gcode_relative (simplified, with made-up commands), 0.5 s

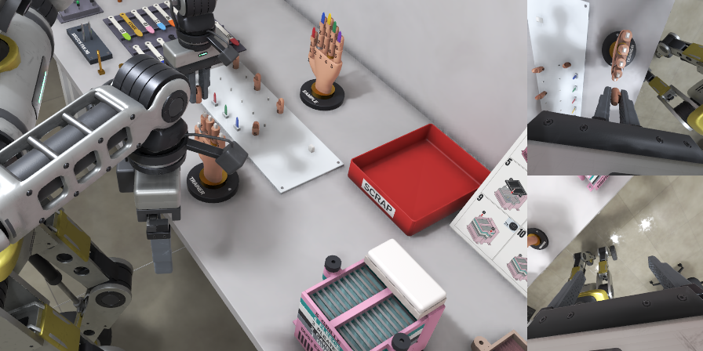R 296 -274 1157, 0 0 -100, 0 -100 0, 110. L 347 176 1001, 0 0 -100, -89 -46 0, 15. Base. Camera 334 -767 1758, 11 68 -72, 99 -10 6

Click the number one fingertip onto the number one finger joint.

T2 G91 G1 X1.0 Y-0.9 Z-26.2 A0.0 B0.0 C0.0 S0.0
